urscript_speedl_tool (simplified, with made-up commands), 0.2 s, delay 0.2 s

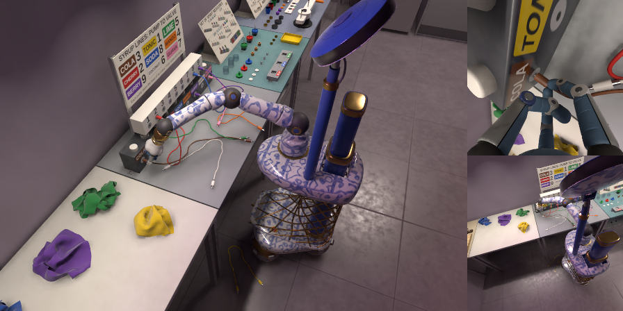R -435 1248 1112, -48 88 3, 77 44 -47, 19, tips 0 28 101, 9 8 146, -7 9 145. Base. Camera 2169, -1 74 67, 100 1 0

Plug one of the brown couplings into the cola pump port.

speedl(in_tool([-0.002, -0.016, -0.004, 0.00, 0.00, 0.00]), a=5)
rq_move(240)
set_thumb([0.000, 0.000, -0.006])
set_index([0.000, 0.000, 0.000])
set_middle([0.000, 0.000, 0.000])
set_base([0.000, 0.000, 0.00])
